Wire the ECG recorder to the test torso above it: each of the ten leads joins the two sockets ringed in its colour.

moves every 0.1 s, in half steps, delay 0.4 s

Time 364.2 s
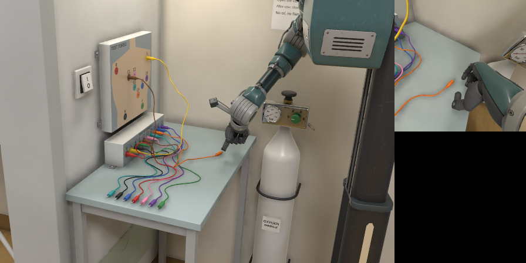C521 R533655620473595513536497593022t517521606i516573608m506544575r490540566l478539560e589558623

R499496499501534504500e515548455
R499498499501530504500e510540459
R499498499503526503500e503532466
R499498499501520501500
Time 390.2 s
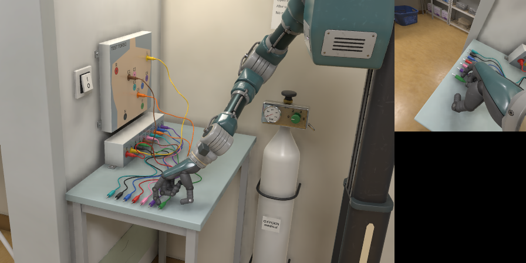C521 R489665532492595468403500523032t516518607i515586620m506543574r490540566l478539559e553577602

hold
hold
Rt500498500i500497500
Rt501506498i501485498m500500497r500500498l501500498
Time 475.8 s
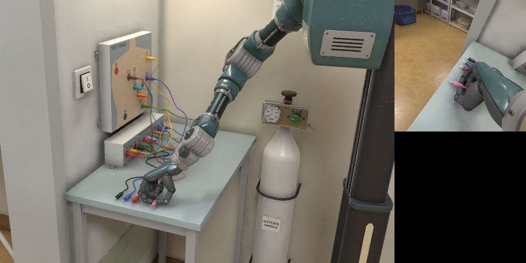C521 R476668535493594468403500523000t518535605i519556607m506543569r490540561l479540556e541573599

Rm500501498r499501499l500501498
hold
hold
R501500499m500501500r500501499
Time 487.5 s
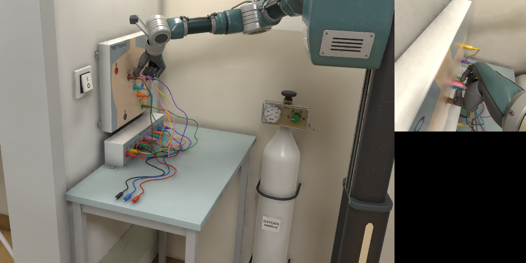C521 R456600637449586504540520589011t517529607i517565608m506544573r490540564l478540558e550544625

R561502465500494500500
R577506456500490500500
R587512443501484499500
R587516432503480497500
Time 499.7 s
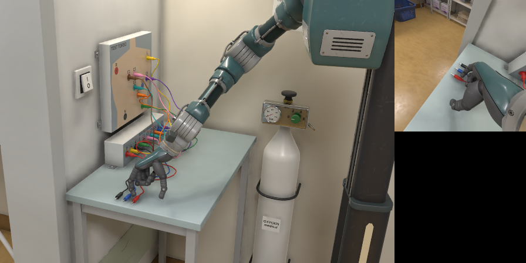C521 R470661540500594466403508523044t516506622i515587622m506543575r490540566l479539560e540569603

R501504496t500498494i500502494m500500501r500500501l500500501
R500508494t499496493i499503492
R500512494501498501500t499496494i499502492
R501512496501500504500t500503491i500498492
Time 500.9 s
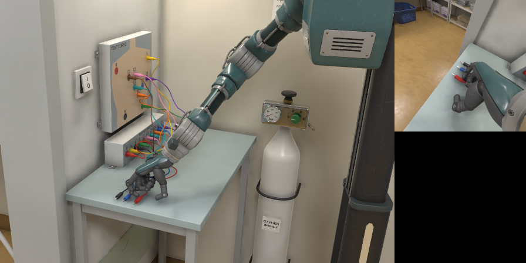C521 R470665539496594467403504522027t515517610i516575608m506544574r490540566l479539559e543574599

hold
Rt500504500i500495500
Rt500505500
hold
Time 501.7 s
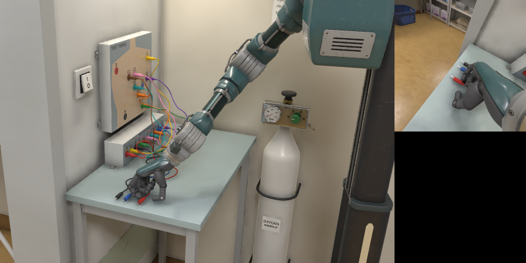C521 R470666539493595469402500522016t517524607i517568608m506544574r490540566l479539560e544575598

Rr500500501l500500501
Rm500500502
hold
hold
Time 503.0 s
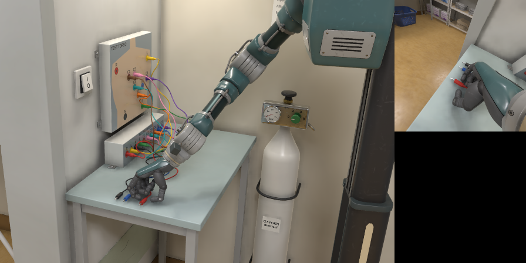C521 R470667538493595468402500522014t518527606i517567607m506543574r490540566l478539559e544576597

R501498499t499500500
Rt499500501
hold
hold
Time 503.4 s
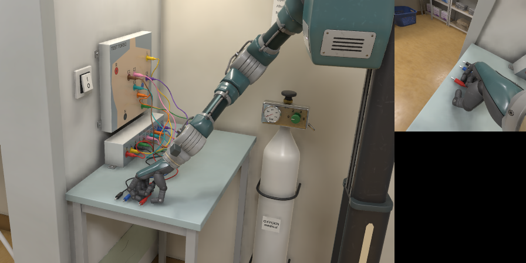C521 R470668538493594468402500522013t518527606i517567607m506543574r490540566l478539559e544577597

hold
hold
Rt500505500i500495500
hold
Ri500495500
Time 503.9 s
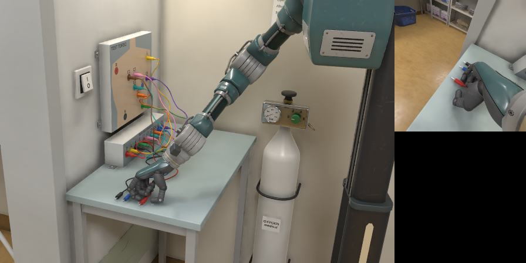C521 R470668538493595468402500522013t517527606i517567607m506543574r490540566l478539559e544577597

Ri500495500
Rt500501500i500495500
Rt500501500i500495500
Rt500503500i501495500
Rt500503500i501495500
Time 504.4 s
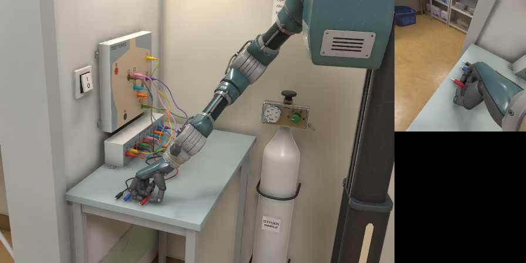C521 R470668538493595468402500522006t517531606i518563608m506543574r490540566l478539559e544577597

Rt500501499i500498499
Rt501507496i501493495m500500497r500501498l501500498
Rt502513493i503488492r500500497
Rt502514492i503487492m500500497l501500497
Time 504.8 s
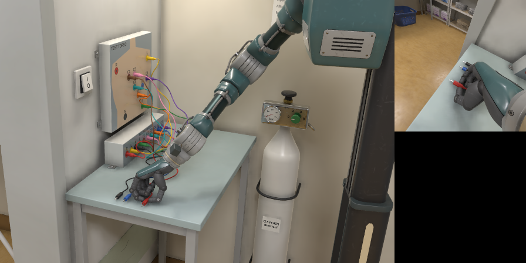C521 R470668538493595468402500522002t517533607i518558608m506543574r490540566l478539559e544577597

Rt502515492i503486492m500500497r500500497
Rm500500497r500500497l500500498
Rm500500497r500500497l500500498
Rt501511495i502489494m500500497r500500497l500501498
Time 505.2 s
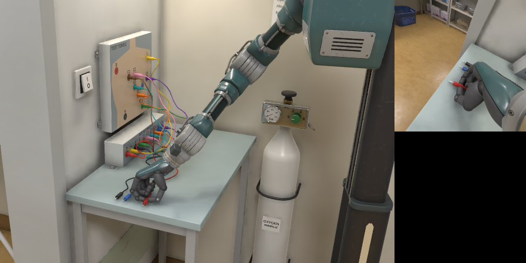C521 R470668538493595468402500522000t517535606i519556607m507543572r490540564l479539558e544577597

Rt501506497i501493496m500500497l501501498
Rm500500497r500501497l500501498
Rm500500497l500501498
Ri501494496r499501498
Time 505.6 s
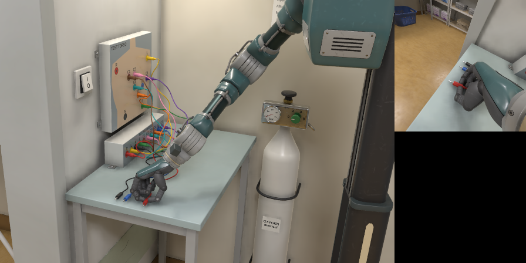C521 R470668538493595468402500522000t517535606i519555608m507544569r491540561l479539555e545577597

hold
R501502499t501507497i501493496m500501499r499501499l500501499
Rr500502499
Rm500501499
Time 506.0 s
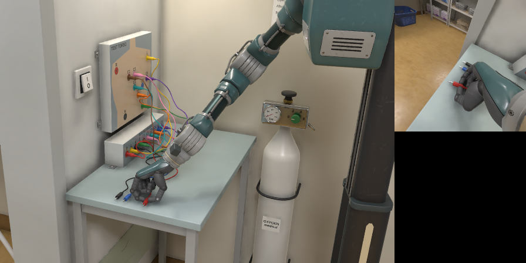C521 R470668538493595468402500522000t517535606i519555608m507544564r491541557l479541552e544577597

Rt502509496i502491495
Rt502511495i502490494
Rt502513494i503488493
R501496499t502514493i503486492
R501490499t502515492i503486491
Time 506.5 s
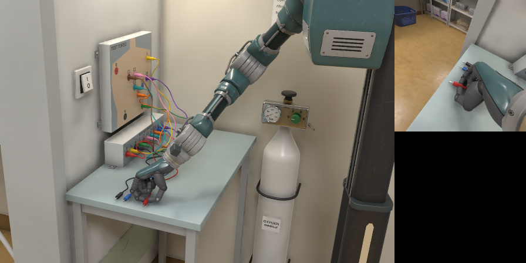C521 R470668538493594468402500522000t517535606i519556608m507545563r490543556l478542551e544577597

R499474499499504501500
R497458500497510500500t502513493i503487492
R496442507497520500500t501509496i502491495
R493434515497528500500t501506497i501493496e507482524
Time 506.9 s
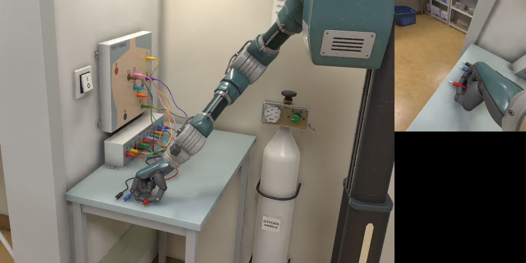C521 R470667538493595468402500522000t518535606i519555608m507545562r490543556l478542551e545577597

R493436524496534501500e508486523
R491444531494536500500t501508496i501492495
R494454534494536500500t501510495i502491494
R495460535496538501500i502490494
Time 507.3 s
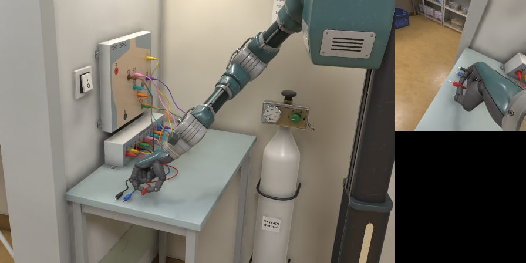C521 R469658539489594468405500532000t518535606i520555608m507545562r490543556l478542551e546575600

R500466537496538501500
R500466540496538501500t502511495i503489493
R502470542496538501500
R504470541496538501500e508496509
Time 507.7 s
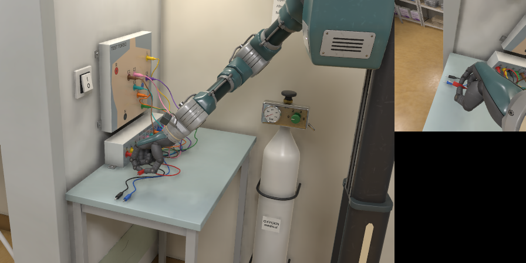C521 R467647546480593468416501555000t518535606i519555608m507545562r490543556l478542551e548573604

R508470543496538501500e508494509
R509470544496538501500e510494510
R512472547496538501500
R512472547496538501500
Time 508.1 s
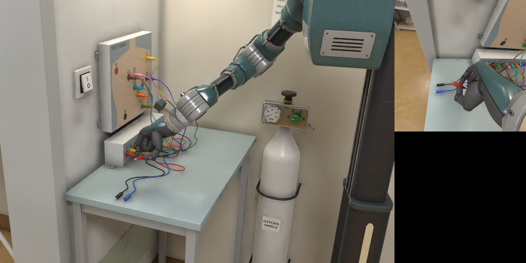C521 R466640554471591472435502576000t518535606i519555608m507545562r490543556l478542551e551573606

R515470547496538501500
R515468547496538501500
R516466548496538501500
R516464548496538501500e504488513
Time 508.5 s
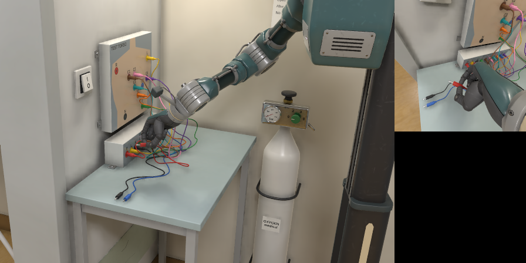C521 R468634564462590478457504590000t518535606i519555608m507545562r490543556l478542551e553572608

R515462550497538500500
R514456548497538500500
R511450548496538501500
R508442551496536501500
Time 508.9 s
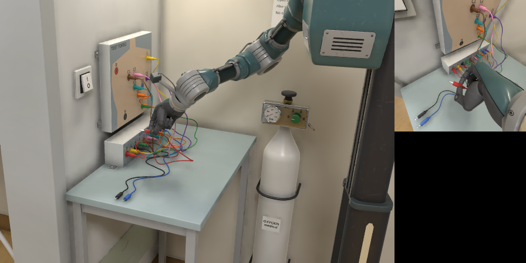C521 R471627575456589486483507598000t518535606i519555608m507545562r490543556l478542551e556572609

R502430551496536501500t502513494i503488492
R492418549496536501500e480478511
R480410545497530500500t502514493i503486491e466474508
R467410541497524500500t502513493i503487491e459472504
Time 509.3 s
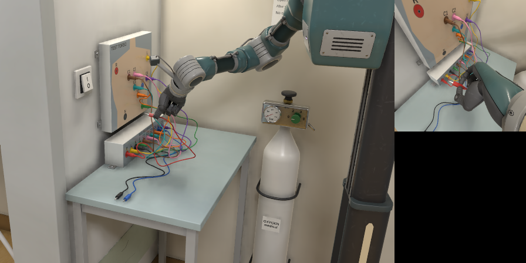C521 R473618586453588496510510599000t518535606i519555608m507545562r490543556l478542551e557569612

R452430533500514500500t501508496i502491494
R439456529500506500500t501506498i501493496
R440478522500502500500
R453490518
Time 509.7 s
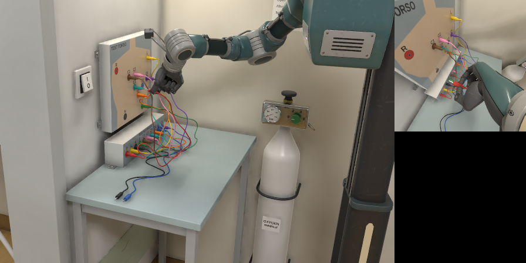C521 R470601596452588504533513594000t518535606i519555608m507545562r490543556l478542551e553565614

R469496511t501507497i502492495
R480496505501500501500
R490498501
R494498500
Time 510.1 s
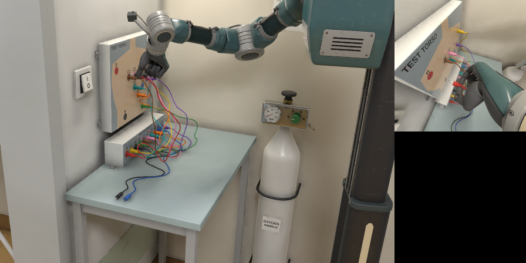C521 R458593602453588506538514592001t518535606i519555608m507545562r490543556l478542551e544562612

hold
hold
hold
hold
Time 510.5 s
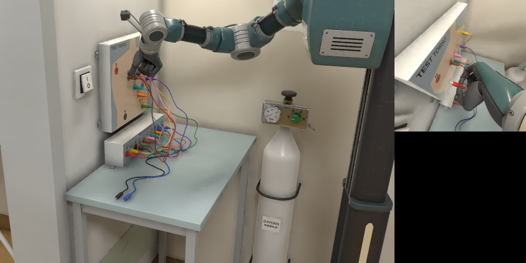C521 R454593604452588506538514592001t518535606i520555608m507545562r490543556l478542551e541561610

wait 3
R494496500500500497500
R487494501499498493500
R480492503499498490500
R480494503499498490500
R486496503
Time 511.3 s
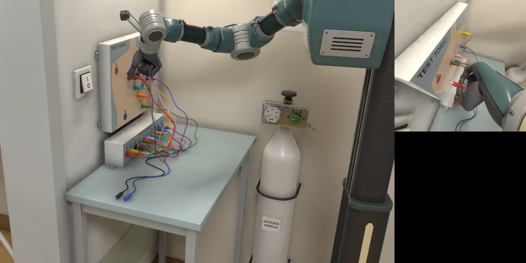C521 R454593604452588506538514592001t518535606i520555608m507545562r490543556l478542551e541561610

R490498504500500497500
R494500503
R494500500
R496498499
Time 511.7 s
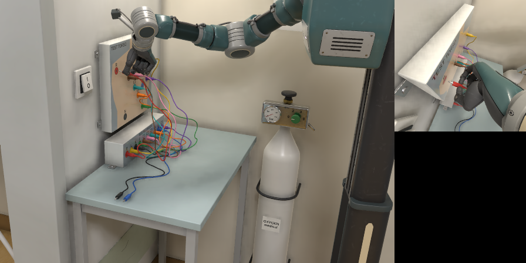C521 R450592605458591505537513592001t518535606i520555608m507545562r490543556l478542551e536560608

R497494497
hold
R500494497e497492503
R499496499
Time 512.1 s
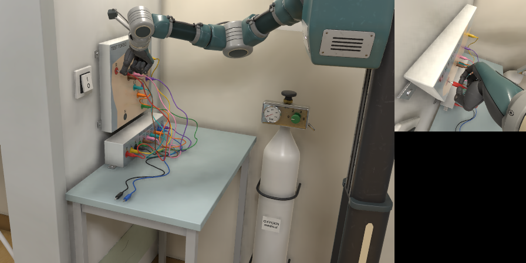C521 R448592606459591505538512592001t518535606i520555608m507545562r490543556l478542551e535559607

R497498500
R497500497t502507497
R496500499
Rt503509496i501491494
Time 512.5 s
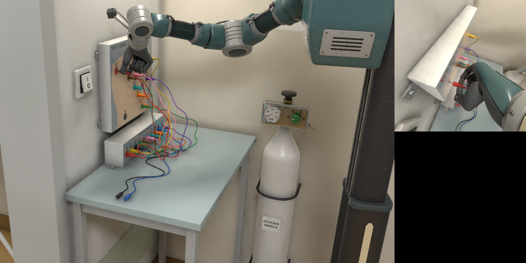C521 R448591606459591505538512592001t518535606i520555608m507545562r490543556l478542551e534558607

R497498500t503511495i501490493
Rt503512494i502488492
Rt503514493i502487491
Rt503515492i503486490
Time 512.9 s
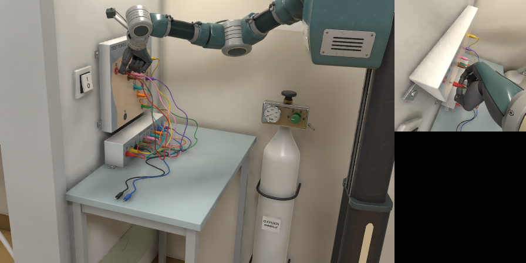C521 R447592607459591505538512592001t518535606i520555608m507545562r490543556l478542551e534558607

R501500499
hold
hold
R503496497501502504500t503518490i503483488
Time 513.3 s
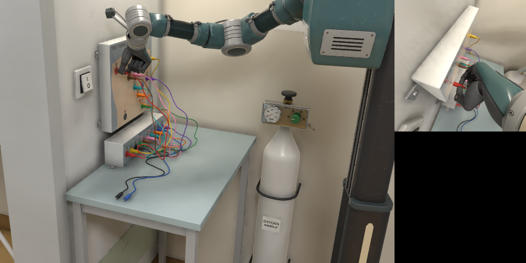C521 R446592607459591505537512592000t518535606i519555608m507545562r490543556l478542551e533558607

R501496496503504509500t505526483i506477480m500500501
R500494497503504509500t505527482i506476479
R500492497504504507500t505525483i506477481
R496492499506504509500t505527481i507474478m500500499
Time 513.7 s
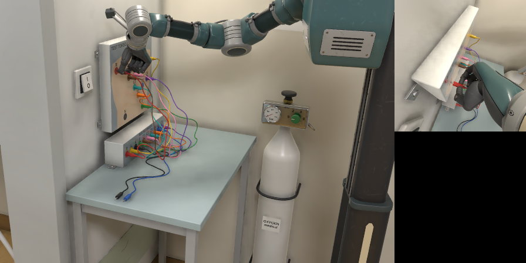C521 R446592607459591505537512592000t518535606i519555608m507545562r490543556l478542551e533558607

R493492499504504510500
R489492500i507474477
R487494501
R484494501
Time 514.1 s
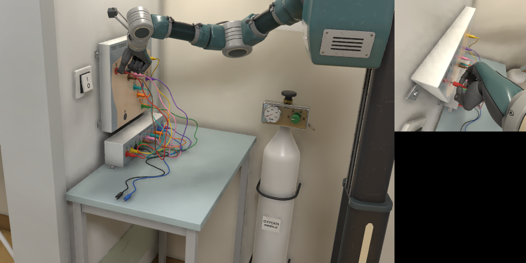C521 R446591606454588508539512591000t518536606i519556608m507545563r490543556l478542551e534559607

R483494503
R484494501
R482494501
R480494503
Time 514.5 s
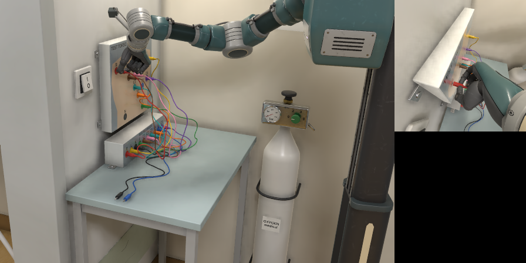C521 R445591607451587510540512591000t517536607i518556609m507545562r490543556l478542551e534559606

R477494503t505526480
hold
hold
hold
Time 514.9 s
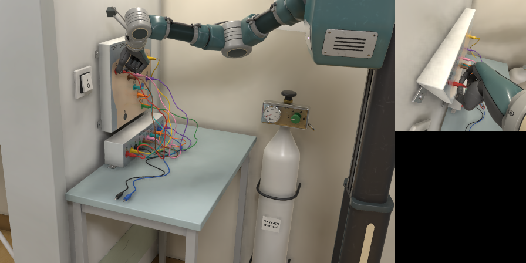C521 R444591607452587510540512591000t516537606i518557609m507545562r490543556l478542551e532559605

hold
R496496499
R506498497501500499500t506519487i505477484
R507498496t502507496i502491495
Rt499500500i500501500
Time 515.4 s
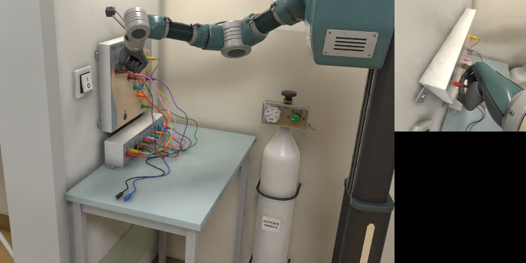C521 R443590607451587510540512591000t513538605i518558609m507545562r490543556l478542551e532559605

Rt499499500
Rt499498500i499502500
R503500497t500497500i500502500
Rt500494500i499505499m500499502r500499501l500499501
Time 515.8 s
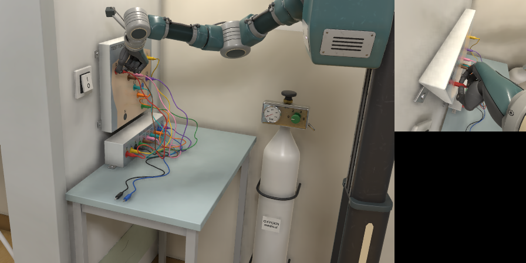C521 R443590607452587510541512591000t514538605i518558609m507545562r490543556l478542551e532559605

Rt502493502i499506499m500499506r500497503l500500503
Rt503495501i500503499m500498507r500498506l501498505
Rt503498500m500499507r500499504l500499503
R503498497i500499499m500500506r500500503l501498505
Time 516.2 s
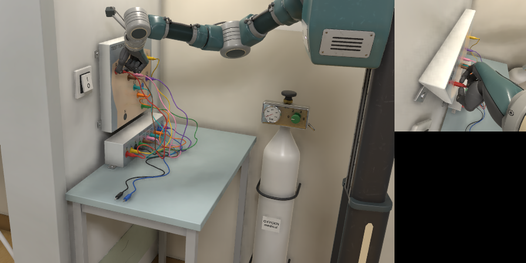C521 R444590607452587510541512591003t513535605i518561610m507545562r490543556l478542551e532559605

R509496494t501500500r500500502
R518492493r500500502
R530486490r500500502e514496517
R537484489r500500502l500500501
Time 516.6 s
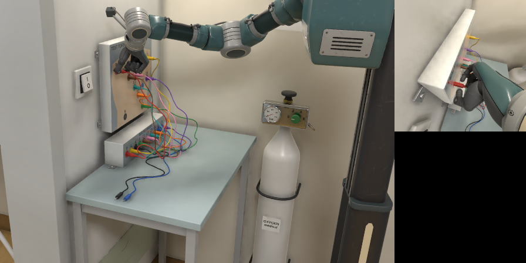C521 R444590607452587510541512591009t516529606i518566608m507543571r490540561l478540555e533559606

R543490483r500500502
R548498478500498500500m499500501
R563506467500494500500
R577508458501490499500
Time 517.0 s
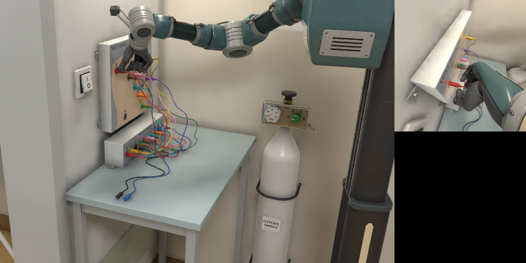C521 R448589606452587510541512591010t517529606i517565608m507543573r490540564l479539559e535559607

R588516450501484499500e556508526
R591522444501480499500
R584532437503472497500
R573540434501466496500
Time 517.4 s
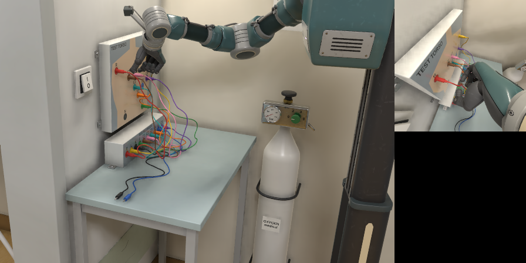C521 R459589601451587509538512592009t517529606i517565608m506543574r490540565l479539560e541561611

R556544437501464496500
R542546442503462497500
R530548445503462497500e525498509
R520546449501462496500
